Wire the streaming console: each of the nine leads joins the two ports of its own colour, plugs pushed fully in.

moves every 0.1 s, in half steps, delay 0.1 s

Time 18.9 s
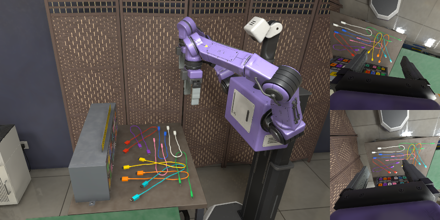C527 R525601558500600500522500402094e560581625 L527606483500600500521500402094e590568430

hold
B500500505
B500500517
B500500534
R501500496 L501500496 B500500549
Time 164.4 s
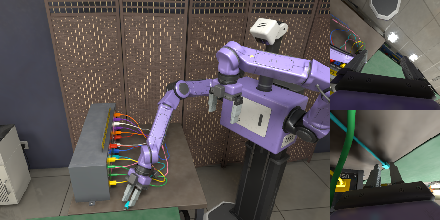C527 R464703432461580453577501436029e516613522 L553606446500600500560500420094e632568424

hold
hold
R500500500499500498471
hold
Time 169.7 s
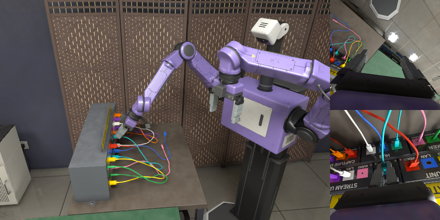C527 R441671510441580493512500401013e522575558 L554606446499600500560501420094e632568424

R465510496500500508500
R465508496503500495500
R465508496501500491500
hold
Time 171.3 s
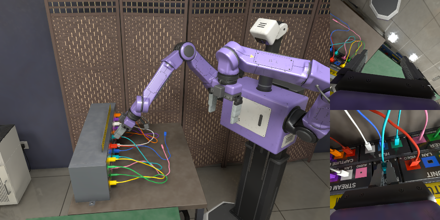C527 R440671510439579493512500401013e524574555 L552606446500600500560500420094e632568424

hold
hold
R503496501
R518474503
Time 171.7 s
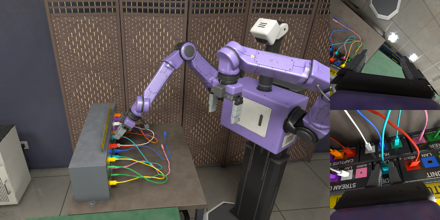C527 R440671510439579493512500401023e524574554 L553606446500600500560500420094e632568424

R535450506500502500495
R554444512500516500500
R563454520500532500500
R567474527500552500500e562464458
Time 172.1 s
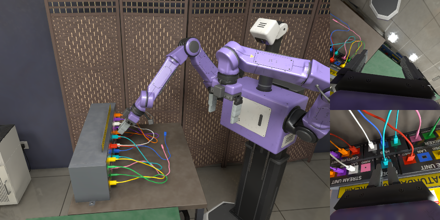C527 R446664512438579496507500400018e529569556 L553606446500600500560500420094e632568424

R568490531502564499500
R570500535502570499500
R572502536501572497500
R574500536500572500500e542496447
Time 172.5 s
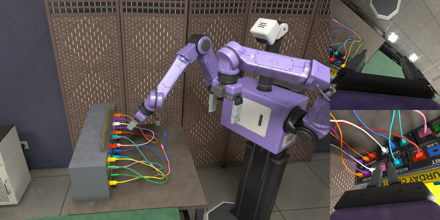C527 R459662517441579519469500405018e540564547 L553606446500600500560500420094e632568424

R576500535500572500500e536500455
R576502535500572500500e531502459
R577502532499572498500e527504460
R577502531501572497500e524506463
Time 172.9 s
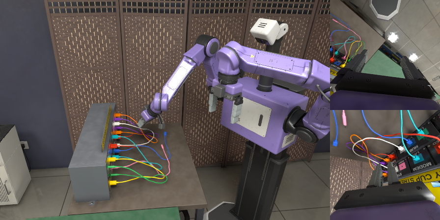C527 R472661523455579542431499427018e548563538 L553606446500600500560500420094e632568424

R579504530501572497500e519508467
R576510529502570499500e513510469
R575524525500566500500
R569556520500546500500
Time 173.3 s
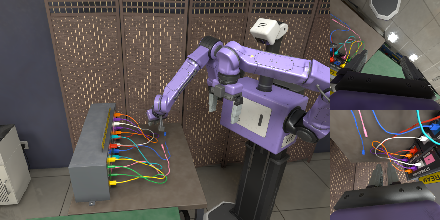C527 R486662528477579557407500463018e552564532 L553606446500600500560500420094e632568424

R564588516
R552610513e480536456
R542618512e471544453
R523608514e463550457
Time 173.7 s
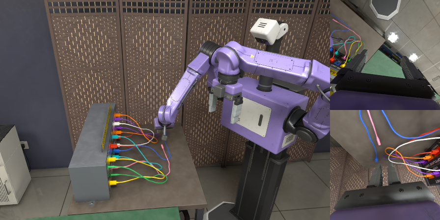C527 R496678531485579560403500477018e551568525 L553606446500600500560500420094e632568424

R508590512
R500554508
R499524504
hold
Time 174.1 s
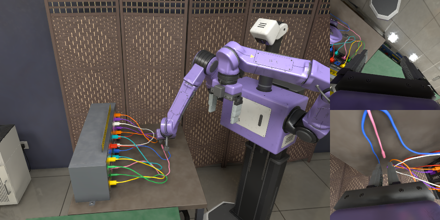C527 R498693533486579560403500477018e545577518 L553606446500600500560500420094e632568424

hold
hold
R499522504502498499500
R499542509504498499500
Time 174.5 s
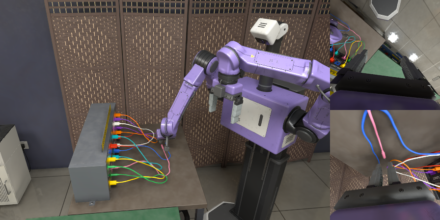C527 R498693533485579560403500477018e545577518 L553606446500600500560500420094e632568424

R498554513
R497548511
R498532507
R501518502500500500481
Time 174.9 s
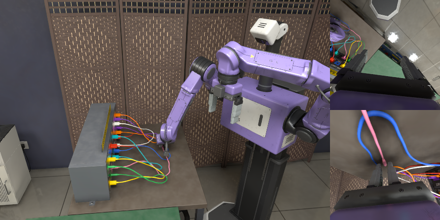C527 R498702535486578561403501476018e542583514 L553606446500600500560500420094e632568424

hold
hold
hold
R499496498500498500500
R497468497500494500500e510474518
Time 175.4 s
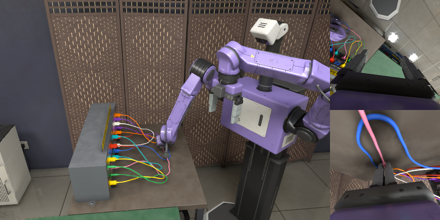C527 R498703535485578561403501476008e541585513 L553606446500600500560500420094e632568424

R492434496498488501500e523446535
R484398501497480499500
R475382506497470499500
R458388507497456499500
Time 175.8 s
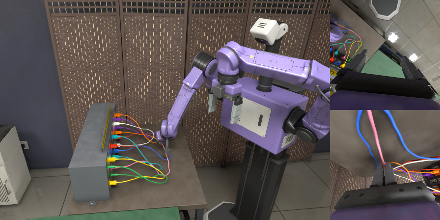C527 R496693535481578559405500470008e545577518 L553606446500600500560500420094e632568424

R444404503497444499500e539438572
R430422499500434500500e524450570
R423434495500430500500e512460572
R418444492501428502500e503470568
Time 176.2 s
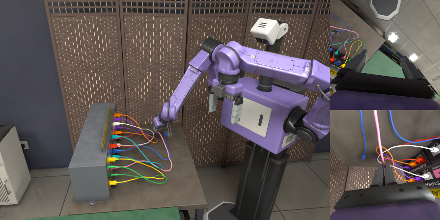C527 R487675536465579549419500441008e553565531 L553606446500600500560500420094e632568424

R415452491500426500500
R410464488500426500500
R404476488498426501500
R397488486499428503500e444506574
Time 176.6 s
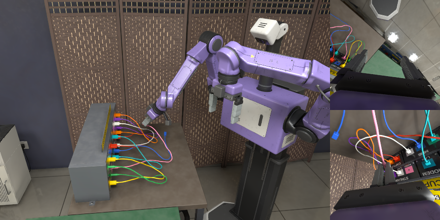C527 R472666534447580529453501412008e552560544 L553606446500600500560500420094e632568424

R397498486499428503500
R402512487498434501500
R410524488498444501500
R424532490498464501500
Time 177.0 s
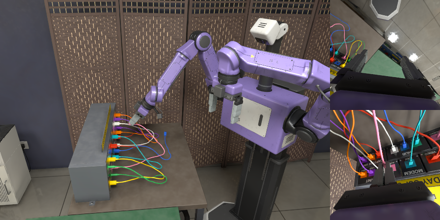C527 R454665532439580503496500400008e540562558 L553606446500600500560500420094e632568424

R441534493e445538511
R465524496501496502500e467524496
Re486510494
hold
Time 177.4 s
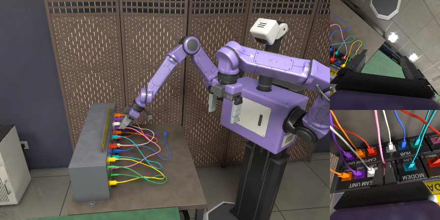C527 R443671530440579492512500401008e530569564 L553606446500600500560500420094e632568424

hold
hold
hold
R494500500
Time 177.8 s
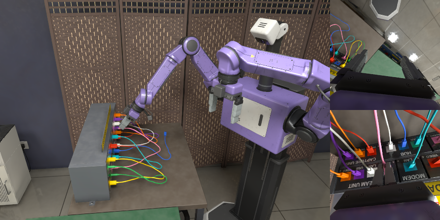C527 R443671530439579493512500401008e529569563 L553606446500600500560500420094e632568424

R489498499
R485498500
R483498499
R481500500
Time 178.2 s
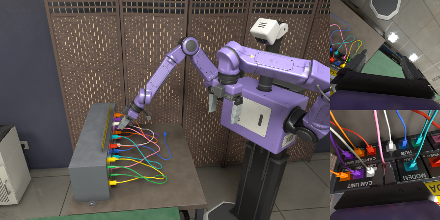C527 R441671530439579493512500401008e528570564 L553606446500600500560500420094e632568424

R478500496499500503500
R478500496500500500500
R476498497501500496500e481520519
R470502499501500502500e490510487
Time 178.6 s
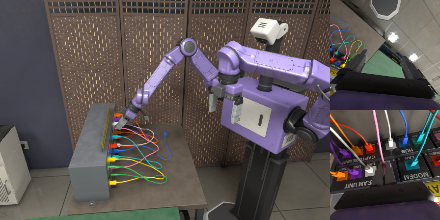C527 R438671530439579493512500401008e526572565 L553606446500600500560500420094e632568424

R470508499499500511500e504498438
R468508497500500506500e493504464
R467508496501500496500e479522519
R468508497499500490500e475526541
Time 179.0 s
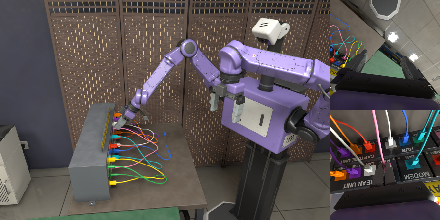C527 R437671530439579493512500401008e525573563 L555605446499600500560501420094e632568424

R470508499e486518521
R473508500499500503500e492508496
R474506498
hold
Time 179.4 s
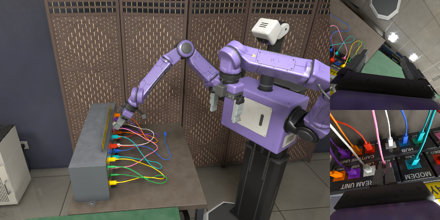C527 R436671530444583492512499401008e522576570 L554605447499600500560500420094e632568424

hold
R485502498499500509500
R496498499497500511510
R498496501499500511500
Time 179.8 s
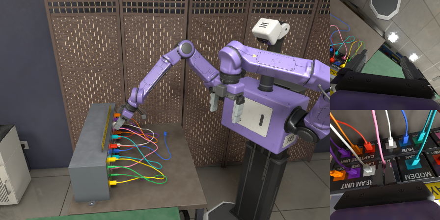C527 R436671530443582493512500401008e523576569 L554605446499600500560501420094e632568424

R502498499
R507498502
R511498501
R509500503
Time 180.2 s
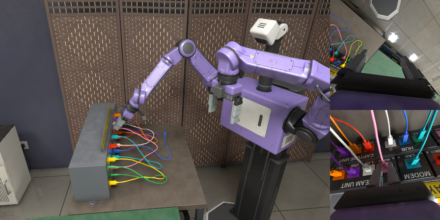C527 R436671530440579493512500401018e526572564 L553606446500600500560500420094e632568424

R504500501
hold
hold
R500500500500500500482
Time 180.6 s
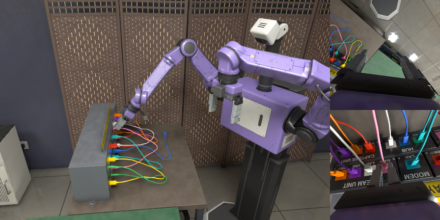C527 R437671530439579493512500401018e527571563 L553606446500600500560500420094e632568424

hold
hold
hold
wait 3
R489502499501500496500
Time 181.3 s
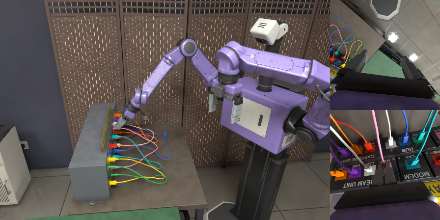C527 R437671530439579493512500401008e527571563 L553606446500600500560500420094e632568424

R480506498500500494500
R474508498499500503500
R468510497498500520500e511494407
R466510498499502517500e508494431
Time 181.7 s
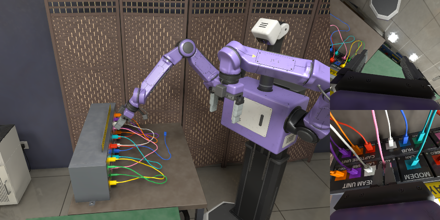C527 R437671530442581493512500401008e524574567 L554605447499600500560501420094e632568424

R470510497502502499500e483516520
R472510496502500487500
R472510498497498497500
R475510500495498512500
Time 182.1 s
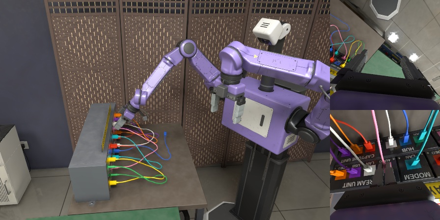C527 R437671530441580495511501401008e523575567 L554606446499600501560501420094e632568424

hold
hold
hold
hold
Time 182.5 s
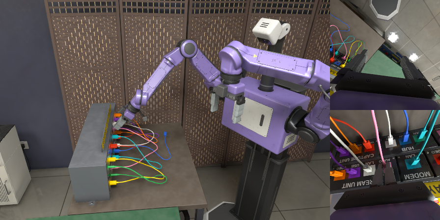C527 R436671530437578493511500401008e525573562 L554606446499600500560501420094e632568424

hold
R485504500500500500500
R494498500501500496500
R498498501
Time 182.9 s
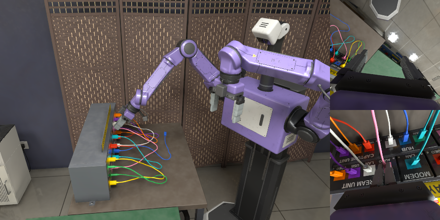C527 R436671530438578493512500401008e525573562 L554605446499600500560501420094e632568424

R500498500499500498510
hold
hold
hold
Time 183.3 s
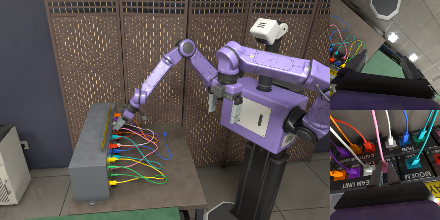C527 R436671530439579493512500401018e525573565 L553606446500600500560500420094e632568424

R503496501
R520474504
R538450507500502500505
R554446519500518500500
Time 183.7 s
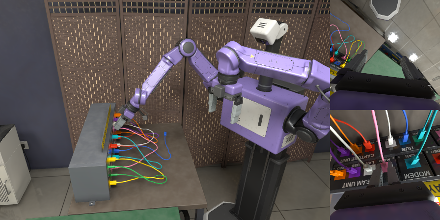C527 R437670530439579493512500401018e526572565 L552606446500600500560500420094e632568424

R561460533500538500500
R562480545502558499500
R560492550502568499500e555472422
R560500552502574499500e547484429
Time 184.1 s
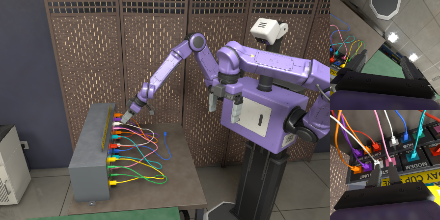C527 R447662535439579504493499400023e538563561 L553606446500600500560500420094e632568424

R562502556500574500500
R564502558500576500500
R566500557500574500500
R567500554501576497500e517502461
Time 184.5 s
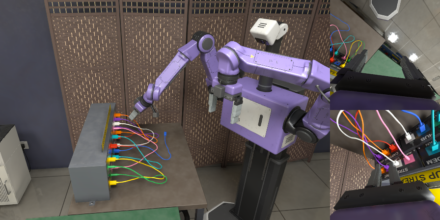C527 R458662544446579530450499413023e545561549 L553606446500600500560500420094e632568424

R566502551501574497500e511504469
R566502551501574497500e506504473
R568502550502574499500e504506474
R570500549502576499500e501506477
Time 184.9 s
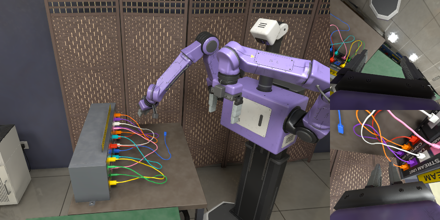C527 R470662554466579551417500444023e548561543 L553606446500600500560500420094e632568424

R571504547502576499500e497508482
R570512543499572498500e493510483
R570526537499564498500e488510483
R572556528499542498500e487514479
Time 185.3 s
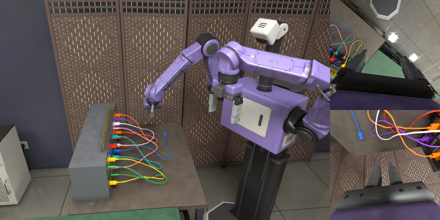C527 R482662562491579561401500486023e548563539 L553606446500600500560500420094e632568424

R574584521e483518472
R573606513e475530462
R566612509e467538454
R545606505500500500500e457548455
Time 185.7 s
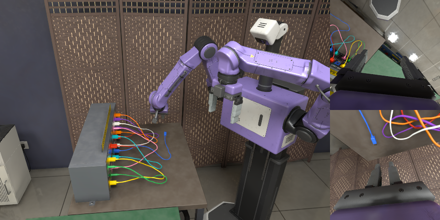C527 R495675566503579561400500504023e545566534 L553606446500600500560500420094e632568424

R524590503e456550461
R508558500e469536476
hold
hold
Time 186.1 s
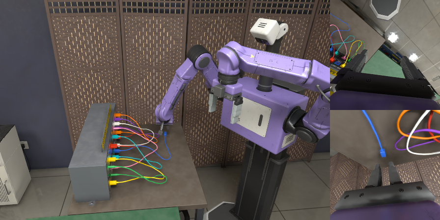C527 R501692567503579562400501505023e538574527 L553606446500600500560500420094e632568424

hold
hold
R501520502
R501542504500498500500
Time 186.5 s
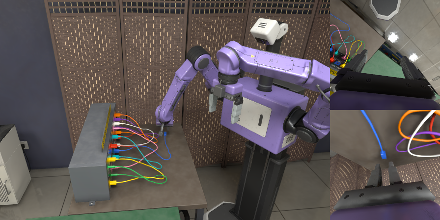C527 R501693567503579561400500504023e538575527 L553606446500600500560500420094e632568424

R502552506
R502546506
R501532504
R501518502500500500477
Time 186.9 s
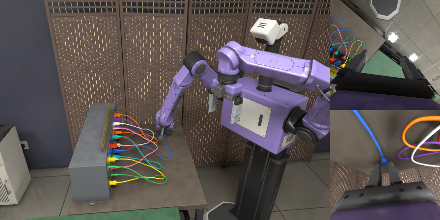C527 R502700568503579562400501504023e534581523 L553606446500600500560500420094e632568424

hold
hold
hold
R499496498
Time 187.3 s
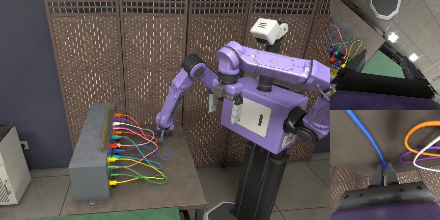C527 R502703568503579562400501504014e532583522 L553606446500600500560500420094e632568424

R501472489498494501500
R502440479500488500500e547448515
R505410463500478500500e576426522
R507396448500468500500e596422526
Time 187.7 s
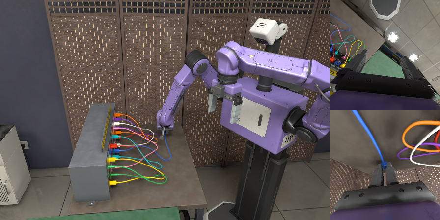C527 R502696565500579561400500499014e536579523 L552606446500600500560500420094e632568424

R501400429500454500500e606430524
R493412412500442500500e602444525
R485426400502434499500e586458528
R482436390502432499500e559464542
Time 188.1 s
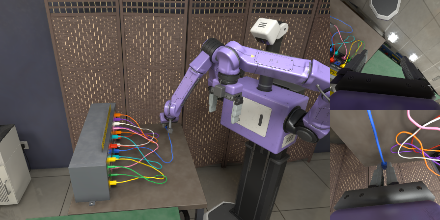C527 R501679552481579558405500470014e554566527 L553606446500600500560500420094e632567424

R478442383500432500500e540470546
R473446381500432500500e522476543
R462458378500432500500e494484540
R453470376500434500500e473494527
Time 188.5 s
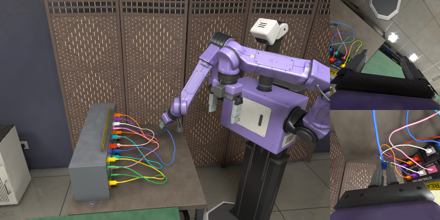C527 R497669531459579546426500433014e563560534 L553606446500600500560500420094e632568424

R444482375498434501500e460504513
R438488375498436501500e458508500
R437492377498436501500e453514496
R435492380498436501500e447518498
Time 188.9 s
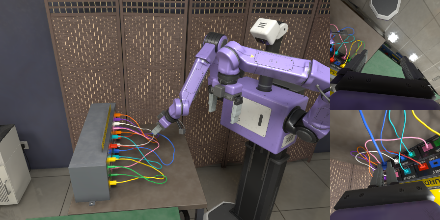C527 R487665509444579526458501409014e557560538 L553606446500600500560500420094e632568424

R424494390498442501500e435524499
R409496405498450501500e423532501
R397500417498458501500
R390506430498462501500
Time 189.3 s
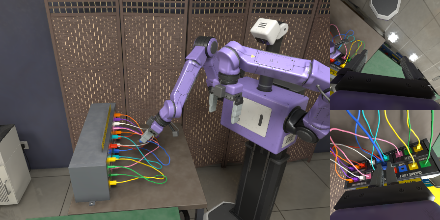C527 R473664490439579506491500400014e546564537 L553606446500600500560500420094e632568424

R394518441500468500500
R404530455500474500500
R423536469
R443534484
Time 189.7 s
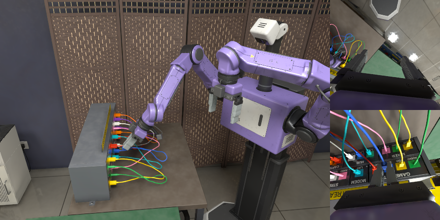C527 R454667480439579494510500400014e531573537 L553606446500600500560500420094e632568424

R467524496498498501500
hold
hold
R501500502
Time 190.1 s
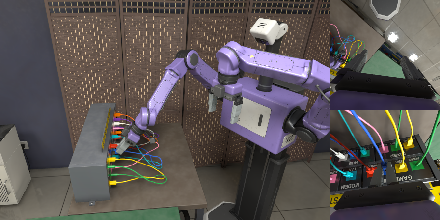C527 R449671479439579492512500401014e526579536 L553606446500600500560500420094e632568424

hold
hold
hold
R496500499
R491500497
